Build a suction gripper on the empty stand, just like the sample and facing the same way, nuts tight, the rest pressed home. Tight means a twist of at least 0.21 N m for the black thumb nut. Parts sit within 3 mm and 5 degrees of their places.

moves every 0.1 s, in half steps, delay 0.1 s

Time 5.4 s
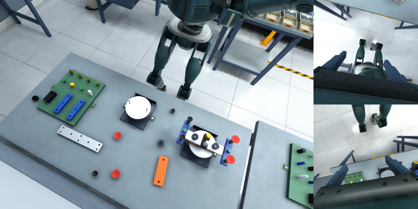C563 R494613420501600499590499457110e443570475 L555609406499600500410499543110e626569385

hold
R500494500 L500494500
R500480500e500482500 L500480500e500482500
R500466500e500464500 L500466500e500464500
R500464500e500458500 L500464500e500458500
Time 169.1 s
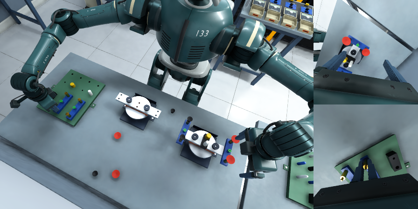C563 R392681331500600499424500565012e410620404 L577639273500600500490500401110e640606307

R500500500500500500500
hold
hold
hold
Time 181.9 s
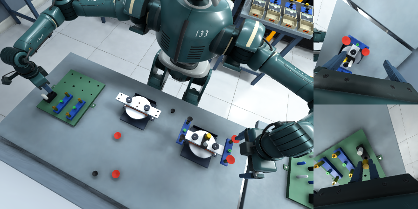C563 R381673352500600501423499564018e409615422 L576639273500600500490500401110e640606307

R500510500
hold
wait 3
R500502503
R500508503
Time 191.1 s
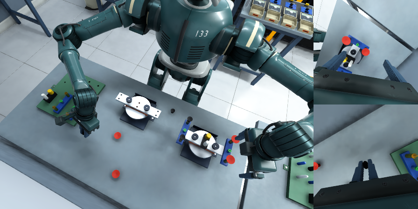C563 R432674305476593470423500564014e414622390 L576639273500600500490500401110e640606307

R463478595
R463478595501502499500
R461478594
R462480592
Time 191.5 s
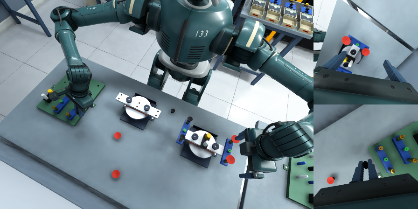C563 R425670323476593471423501564014e410619407 L576639273500600500490500401110e640606307

R468484581
R475492565
R483502543
R490512521
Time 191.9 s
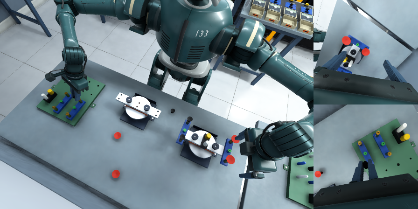C563 R418667340477593471423501564014e410614429 L576639273500600500490500401110e640606307

R494516509
R499516501
R500510500
hold
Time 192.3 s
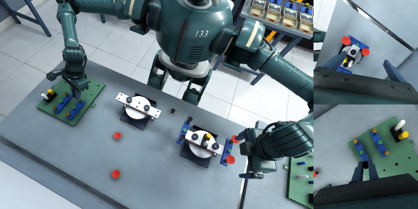C563 R418670341477593471423501564016e410615430 L576639273500600500490500401110e640606307

hold
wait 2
R500500500
R501504501499500501500
R501508501
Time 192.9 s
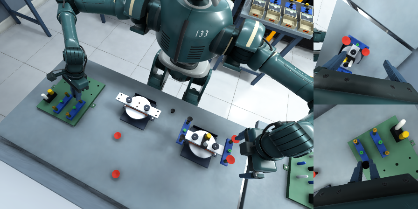C563 R418670341476593471424501564020e410615430 L576639273500600500490500401110e640606307

R501510501
R500510500
R500510500
R500510500
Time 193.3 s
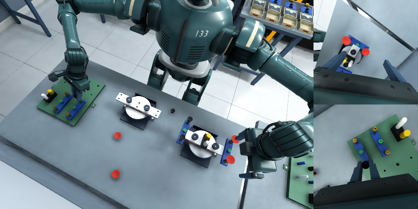C563 R418672341476593471424501564020e410615430 L576639273500600500490500401110e640606307

R500510500
R501512499
R501510499
R501512499
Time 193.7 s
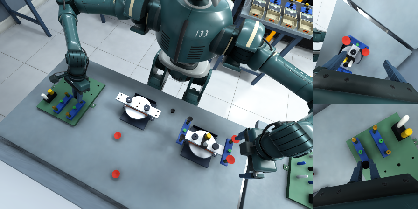C563 R418674341476593471424500565020e410616430 L576639273500600500490500401110e640606307

R500516500
R500518500
R500520500
hold
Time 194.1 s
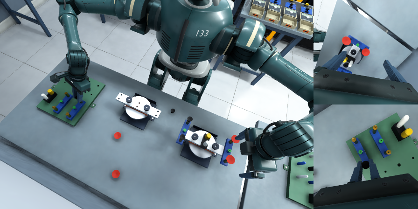C563 R418674342475592470424500565020e410616430 L577639273500600500490500401110e640606307

hold
R501510499
R501502499501500499511
R501500499
hold
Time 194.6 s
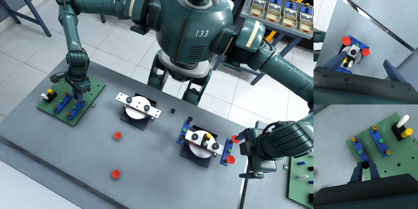C563 R418675342475592471424500565023e410616430 L576639273500600500490500401110e640606307

hold
hold
hold
R504482507
R513460513
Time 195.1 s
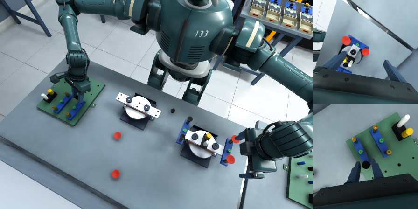C563 R418674341476592471424500565031e410616430 L576639273500600500490500401110e640606307

R524436518501498499500
R537424522503498497504
R565436516506496494500e496484484
R589460506507494493500e493490456
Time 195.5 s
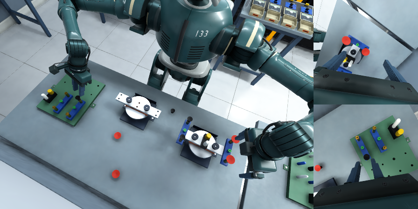C563 R425660346477593471423501564035e410612431 L576639273500600500490500401110e640606307

R602486496508492494500
R606504489508492494500
R606510486510494493500
R607512488510494493500
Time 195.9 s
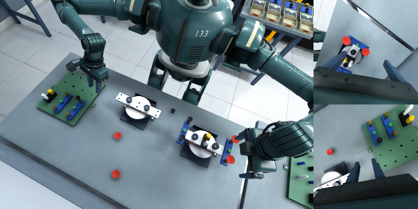C563 R444657345482595475420500560035e409613419 L576639273500600500490500401110e640606307

R609512486508492494500e516510387
R607512488508492494500
R606512486508492494500
R606512486507492493500
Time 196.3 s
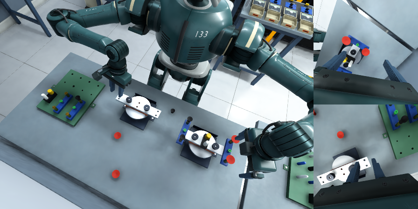C563 R468660343488597481417500555035e412616394 L576639273500600500490500401110e640606307

R607512488507492493500e554498396
R607510488508494494500e563484399
R607510488508494494500e574492405
R607512488508492494500
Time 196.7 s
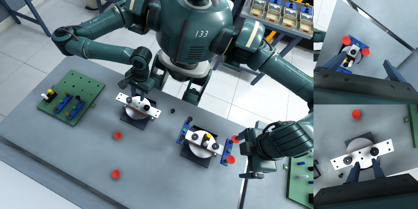C563 R492662340492599487414500551035e424616370 L576639273500600500490500401110e640606307

R606510489508492494500
R606512489510492493500
R602522488508492494500
R593534491508494494500
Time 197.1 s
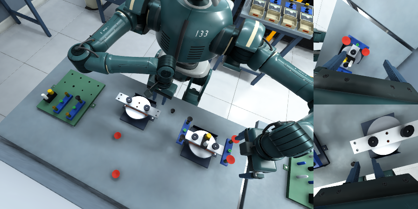C563 R515665338497600494411500546035e443618352 L576639273500600500490500401110e640606307

R569550492506494494500
R541560495504496496500
R518552498
R506538500
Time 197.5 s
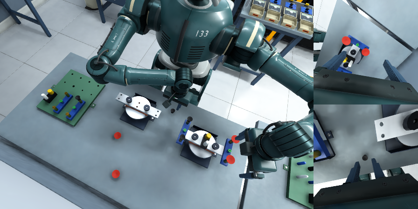C563 R531675336500600500409500542035e456624346 L576639273500600500490500401110e640606307

R500526500
R497518500
R499510499
R500504500
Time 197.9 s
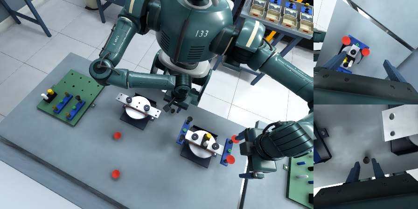C563 R532681336500600500409500542035e457628347 L576639273500600500490500401110e640606307

hold
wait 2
R500502500
R500506503
R500510503
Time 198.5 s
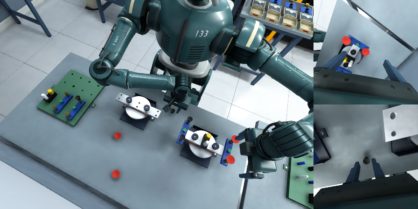C563 R532682336500600500409501542035e456628347 L576639273500600500490500401110e640606307

R500512503501498501500
R500512503
R501510501
R500510500
